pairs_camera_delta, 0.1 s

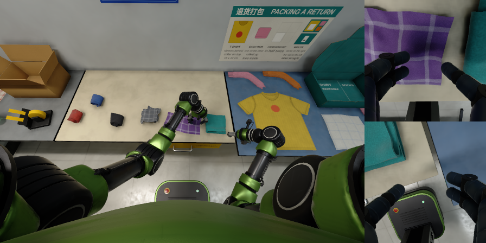R 311 91 827, 0 20 98, 96 26 -5, 55, tips 0 -36 145, 12 36 147, -12 36 147. L 91 2 921, -5 46 89, 98 19 -4, 42, tips 0 30 145, 12 -28 146, -12 -29 147. Base. Head 0 62. Camera 1665, 0 -47 -88

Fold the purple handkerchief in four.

R: position x=+0 y=+0 z=+0 grip=-1 thumb thumb_x=+0 thumb_y=+0 thumb_z=+0 index index_x=+0 index_y=+0 index_z=+0 middle middle_x=+0 middle_y=+0 middle_z=+0 | L: position x=-8 y=+10 z=+12 rotation rx=-0.1 ry=+0.1 rz=-0.9 thumb thumb_x=+0 thumb_y=+0 thumb_z=+0 index index_x=+0 index_y=+0 index_z=+0 middle middle_x=+0 middle_y=+0 middle_z=+0 | base forward=+0 left=+0 turn_left=+0.0 | head pan=+0.2 tilt=+0.0
